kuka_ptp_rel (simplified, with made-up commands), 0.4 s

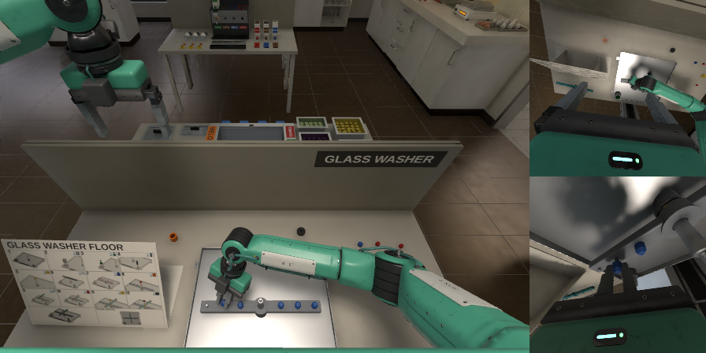R joints 38 8 -82 86 -112 78 -78, 332 122 100, -43 25 -87, -50 -87 0, 16. L joints 105 53 -84 113 106 -103 62, 506 249 583, 0 0 -100, 0 -100 0, 110. Torso joints 918. Base. Head 0 48. Camera 135 2 867, 67 0 -75, 0 -100 0

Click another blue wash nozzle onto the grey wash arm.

R: PTP_REL {A1 -0.33, A2 -1.13, A3 -1.04, A4 -2.85, A5 -0.57, A6 -0.36, A7 -0.44}
R: GRIP(0.2)
L: PTP_REL {A1 -0.03, A2 -0.07, A3 -0.03, A4 -0.12, A5 -0.03, A6 0.01, A7 -0.06}
